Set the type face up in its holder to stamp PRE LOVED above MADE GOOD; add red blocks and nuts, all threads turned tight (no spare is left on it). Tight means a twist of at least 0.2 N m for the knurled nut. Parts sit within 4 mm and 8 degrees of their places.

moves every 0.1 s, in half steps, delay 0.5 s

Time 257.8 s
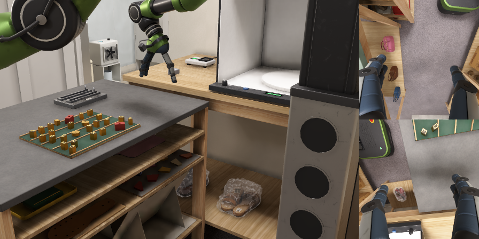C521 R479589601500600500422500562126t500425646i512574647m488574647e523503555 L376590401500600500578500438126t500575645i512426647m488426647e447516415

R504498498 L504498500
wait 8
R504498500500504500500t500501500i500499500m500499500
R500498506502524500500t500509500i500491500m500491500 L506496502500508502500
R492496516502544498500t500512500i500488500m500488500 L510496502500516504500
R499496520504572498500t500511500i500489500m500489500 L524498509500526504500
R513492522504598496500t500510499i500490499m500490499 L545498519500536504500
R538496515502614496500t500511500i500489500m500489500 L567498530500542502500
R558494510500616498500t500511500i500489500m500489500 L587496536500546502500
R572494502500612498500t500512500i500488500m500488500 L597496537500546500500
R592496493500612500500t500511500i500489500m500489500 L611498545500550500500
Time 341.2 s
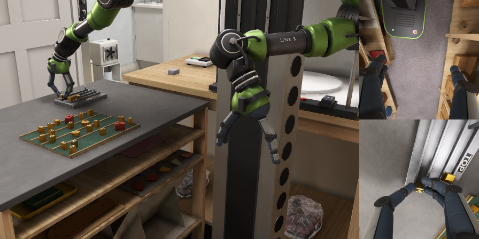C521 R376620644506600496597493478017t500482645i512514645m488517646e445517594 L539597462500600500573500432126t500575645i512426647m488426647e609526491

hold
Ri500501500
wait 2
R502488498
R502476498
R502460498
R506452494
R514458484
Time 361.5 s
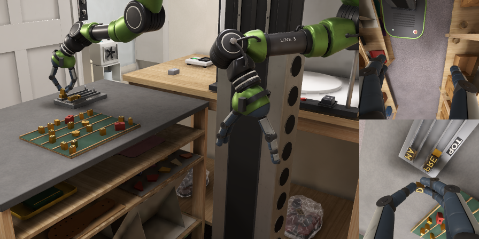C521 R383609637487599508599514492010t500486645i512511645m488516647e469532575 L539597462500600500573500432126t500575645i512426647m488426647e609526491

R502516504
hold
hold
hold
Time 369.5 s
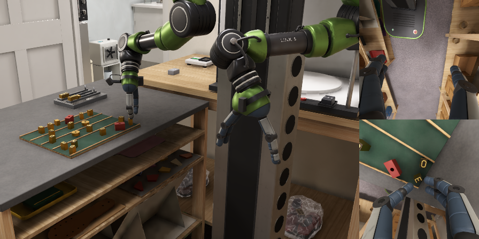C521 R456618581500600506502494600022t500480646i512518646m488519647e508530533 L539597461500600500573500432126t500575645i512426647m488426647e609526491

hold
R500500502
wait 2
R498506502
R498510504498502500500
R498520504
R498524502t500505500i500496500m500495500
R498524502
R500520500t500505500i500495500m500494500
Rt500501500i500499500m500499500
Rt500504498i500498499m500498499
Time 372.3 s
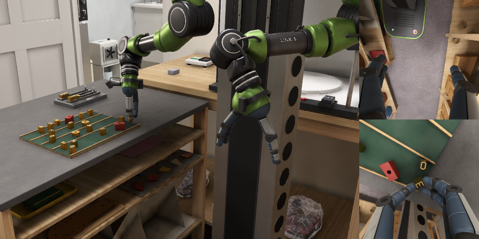C521 R456618582500600507502493600010t500486645i512515646m488511646e508530533 L539597461500600500573500432126t500575645i512426647m488426647e609526491

R455500533502382502500
R451500535502372502500
R451498535502372500500
R453498533500374498500
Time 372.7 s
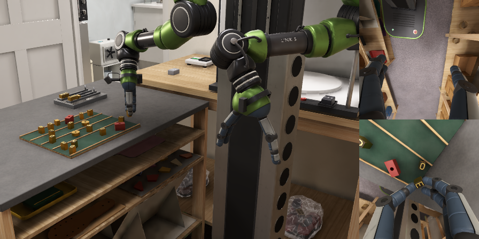C521 R454616583498600509482491598010t500486645i512515646m488511646e507531537 L539597461500600500573500432126t500575645i512426647m488426647e609526491

R457498529500388498500
R465500525500406496500
R475506519500430496500
R482514512500454496500
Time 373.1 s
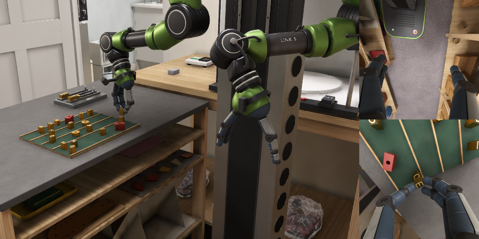C521 R446616589491599507424489565010t500486645i512515646m488511646e502534547 L539597461500600500573500432126t500575645i512426647m488426647e609526491

R490524506500476496500
R496532502500490496500
R498534502500498496500
R502526500500500496500
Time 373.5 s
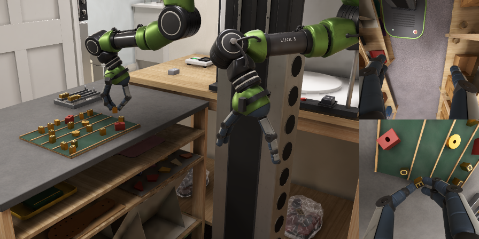C521 R439616593490600501401490507010t500486645i512515646m488511646e497535552 L539597461500600500573500432126t500575645i512426647m488426647e609526491

R500516500
R500506500
hold
hold
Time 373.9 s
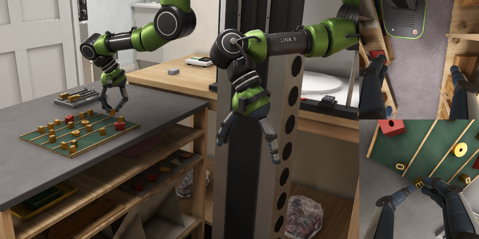C521 R437620595493600500401493492010t500486645i512515646m488511646e494535554 L539597461500600500573500432126t500575645i512426647m488426647e609526491

Rt500502500i500496499
Rt500501500i500499500
Rt500499500i500501500m500501500
Rt500498500i500502500m500503500
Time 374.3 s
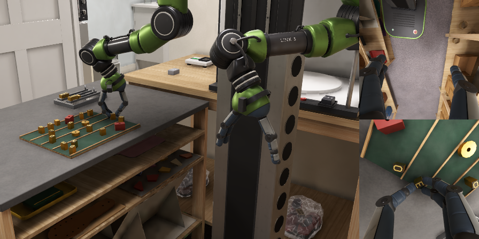C521 R437623595494600500401494492010t500486645i512515646m488511646e493535554 L539597461500600500573500432126t500575645i512426647m488426647e609526491

Rt500497500i500503500m500504500
Rt500497500i500503500m500504500
Rt500497500i500501500m500504501
Ri500501500m500504501
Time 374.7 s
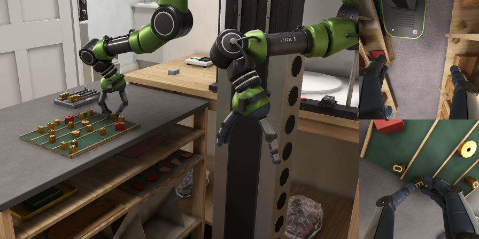C521 R437623595494600500401494492012t500485645i512516647m488512646e493535554 L539597461500600500573500432126t500575645i512426647m488426647e609526491

hold
Rt500499500m500502500
hold
Rm500501500
hold
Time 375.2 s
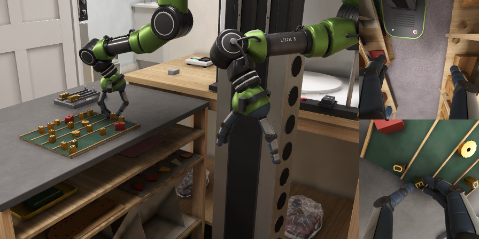C521 R437623595494600500401494492021t500481645i512519647m488518647e493535554 L539597461500600500573500432126t500575645i512426647m488426647e609526491

hold
R502490500
R502478500500500502500
R502466500500500504500
R500462500500504506500
R502472500500514506500
R502484500500528504500
R500494500500550504500
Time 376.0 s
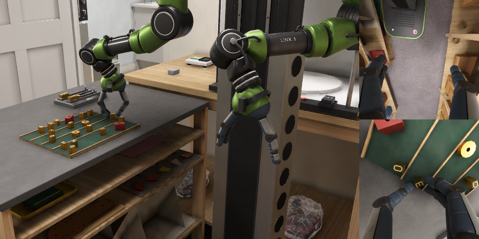C521 R437622595494600500401494492022t500480645i512519647m488519647e494535554 L539597461500600500573500432126t500575645i512426647m488426647e609526491

R500498500500572504500
R498500500500594504500
R500500498500610504500
R500500498500620502500
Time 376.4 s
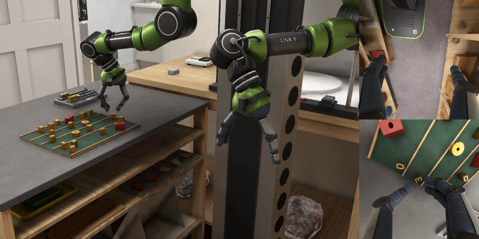C521 R437617595491600500400491499022t500480645i512519647m488519647e496535552 L539597461500600500573500432126t500575645i512426647m488426647e609526491

R500500498498626500500
R500500498498628498500
R500498500496628498500
R500498500496626500500
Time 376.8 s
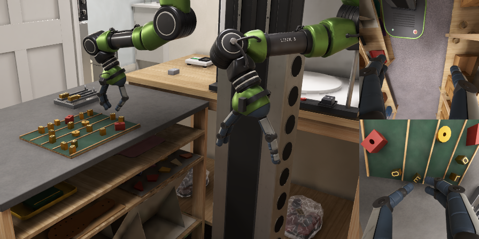C521 R437617595490599506412488545022t500480645i512519647m488519647e495535552 L539597461500600500573500432126t500575645i512426647m488426647e609526491

R500498500496626500500
R500500500496622502500
R500500500496614502500
R500500500496598502500
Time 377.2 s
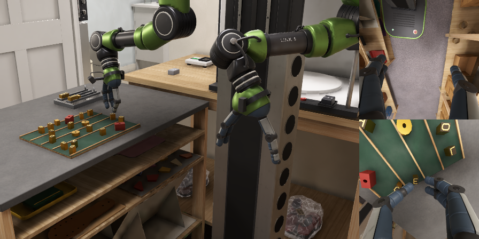C521 R437617594497599511474489596022t500480645i512519647m488519647e495535551 L539597461500600500573500432126t500575645i512426647m488426647e609526491

R500500500496578502500
R500504500498554502500
R500506500498532502500
R500508500
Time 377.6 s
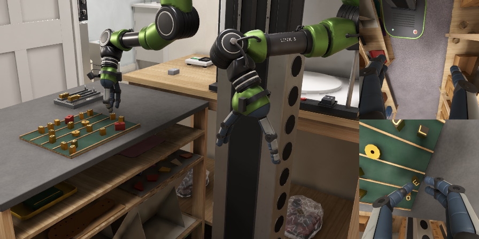C521 R436617595504600508542491590022t500480645i512519647m488519647e498534547 L539597461500600500573500432126t500575645i512426647m488426647e609526491

R500506500498506502500
hold
hold
hold
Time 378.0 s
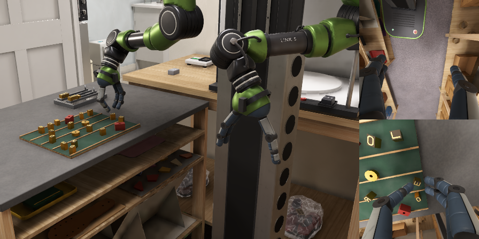C521 R436617594505600505567493574022t500480645i512519647m488519647e500534543 L539597461500600500573500432126t500575645i512426647m488426647e609526491

hold
hold
hold
hold
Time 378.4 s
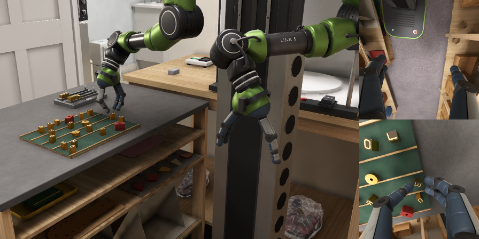C521 R436618594504600504569494572022t500480645i512519647m488519647e500534543 L539597461500600500573500432126t500575645i512426647m488426647e609526491

R498504502502504500500
R498510502502508500500
R498518502
R500524500t500504500i500496500m500496500
R498524500t500505500i500495500m500495500
R500520500t500505500i500495500m500495500
Rt500501500i500499500m500499500
Rt500503499i500498499m500497499
Ri500498499
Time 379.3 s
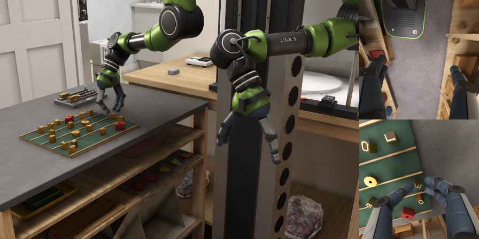C521 R436620595504600505572493570021t500481645i512519647m488518647e500534544 L539597461500600500573500432126t500575645i512426647m488426647e609526491

Rt500504499i500497499m500496499
Rt500504499
hold
Ri500498500m500495499
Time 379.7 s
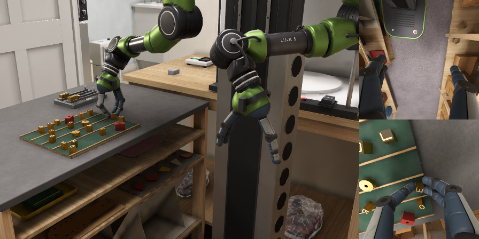C521 R436623595504600505572493570014t500484645i512515647m488515647e499534544 L539597461500600500573500432126t500575645i512426647m488426647e609526491

hold
R500494500m500495498
R500484500
R500468500
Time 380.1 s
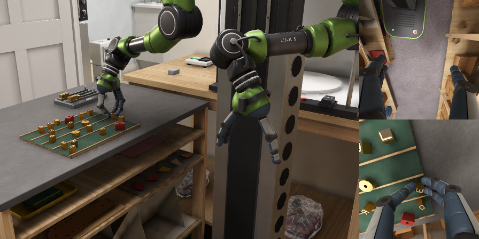C521 R436623595504600505572493570011t500486645i512512646m488515647e499534544 L539597461500600500573500432126t500575645i512426647m488426647e609526491

R500454502
R494442508500504502500
R483438520498510502500
R465446539498520504500
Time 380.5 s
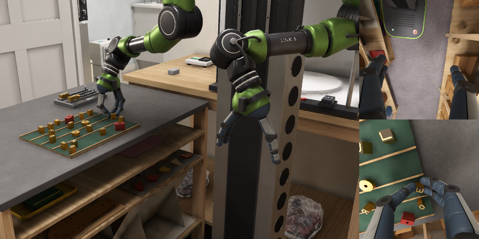C521 R436622595504600505572493570010t500486645i512511646m488515647e499534544 L539597461500600500573500432126t500575645i512426647m488426647e609526491

R446462562498530506500
R426480584498542510500
R409492603496552512500
R399498615498558514500
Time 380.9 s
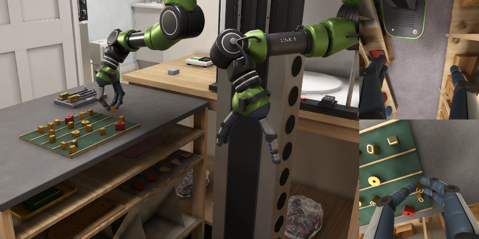C521 R434612596504600504574494567010t500486645i512510646m488515647e500534543 L539597461500600500573500432126t500575645i512426647m488426647e609526491

R393498621500560516500
R391498623502562516500
R389498623502562516500
R391498621504562516500
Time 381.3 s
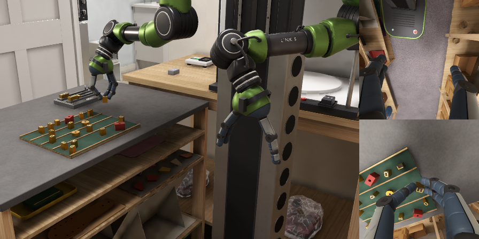C521 R424609608500600503586499551010t500486645i512510646m488515647e493535551 L539597461500600500573500432126t500575645i512426647m488426647e609526491

R397498615506560514500
R409498603508554512500
R424500584506544510500
R444506562506532508500
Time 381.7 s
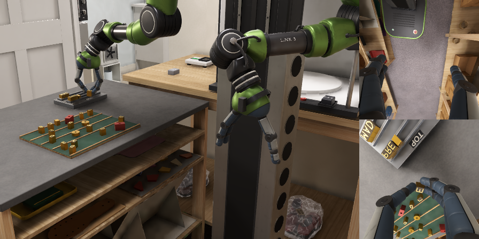C521 R405609628493600504598506517010t500486645i512510646m488515647e481535565 L539597461500600500573500432126t500575645i512426647m488426647e609526491

R465518539504520506500
R483524520504512504500
R494522506
R498514502
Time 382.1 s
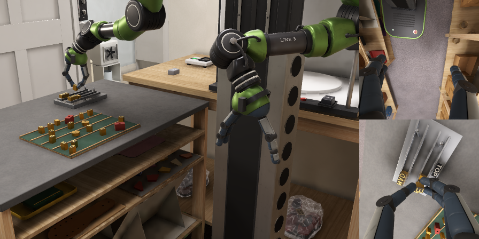C521 R389609647488599510598513486010t500486645i512510646m488515647e469531578 L539597462500600500573500432126t500575645i512426647m488426647e609526491

R502508498
hold
hold
hold
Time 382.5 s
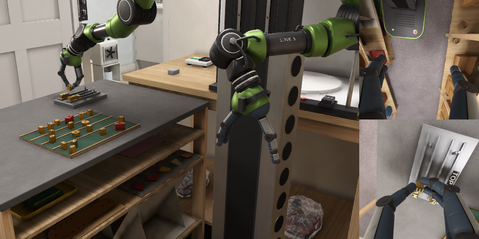C521 R384612652487598513596516477010t500486645i512510646m488515647e463529583 L539597462500600500573500432126t500575645i512426647m488426647e609526491

hold
hold
hold
hold
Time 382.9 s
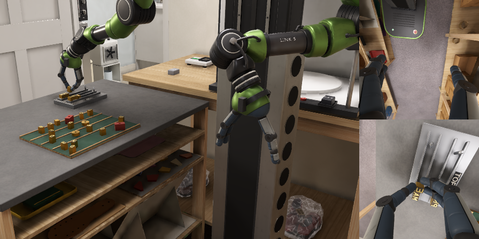C521 R384614652487598513596516477010t500486645i512510646m488515647e463529583 L539597462500600500573500432126t500575645i512426647m488426647e609526491

hold
R502496498
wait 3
R500496500498496500500
R498496502498492500500
R498504504
R500514502498496500500
R502518500
R502516500
R504512498
